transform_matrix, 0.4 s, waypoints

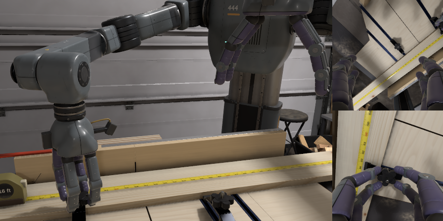R 790 -94 86, 0 0 -100, 46 89 0, 30, tips 22 -24 176, 22 25 175, -22 25 176, -22 -24 176. L 617 243 345, 1 0 -100, 0 -100 0, 151, tips 22 88 176, 22 -88 176, -22 -88 176, -22 88 176. Camera 1192 355 449, -83 -48 -29, -50 87 1
right matrix: -0.887 0.461 -0.002 0.790 0.461 0.887 0.001 -0.094 0.002 0.000 -1.000 0.086; gripper: 0.030; thumb: 0.022 -0.024 0.176; index: 0.022 0.025 0.175; middle: -0.022 0.025 0.176; ring: -0.022 -0.024 0.176
left matrix: 1.000 0.001 0.012 0.617 0.001 -1.000 0.004 0.243 0.012 -0.004 -1.000 0.345; gripper: 0.151; thumb: 0.022 0.088 0.176; index: 0.022 -0.088 0.176; middle: -0.022 -0.088 0.176; ring: -0.022 0.088 0.176

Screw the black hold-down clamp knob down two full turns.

right matrix: -0.951 0.308 -0.001 0.791 0.308 0.951 -0.003 -0.095 0.000 -0.003 -1.000 0.086; gripper: 0.048; thumb: 0.022 -0.033 0.176; index: 0.022 0.034 0.175; middle: -0.022 0.033 0.176; ring: -0.022 -0.032 0.176
left matrix: 1.000 0.001 0.011 0.617 0.001 -1.000 0.004 0.242 0.011 -0.004 -1.000 0.345
